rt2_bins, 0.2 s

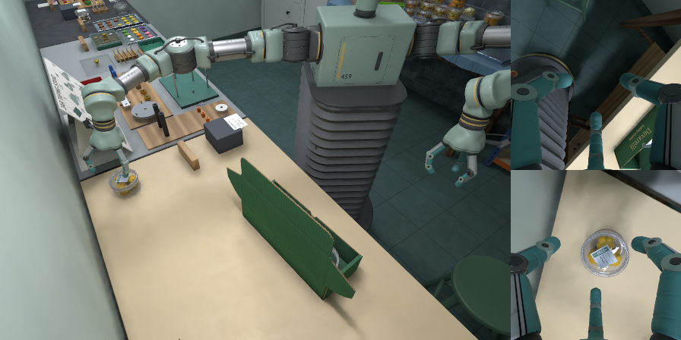R 330 -814 114, 8 -17 -98, -43 88 -19, 101, tips 0 -59 147, 51 29 147, -51 29 147. L 447 192 164, 19 -4 -98, 97 13 19, 70, tips 0 43 145, 37 -21 145, -37 -21 145. Base. Camera 1039 -350 805, -70 0 -72, 1 100 -2

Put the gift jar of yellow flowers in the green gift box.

0 128 128 128 128 128 128 73 128 128 128 128 128 128 128 128 128 128 128 128 128 128 128 129 128 128 128 128 128 128 128 128 128 128 128 128
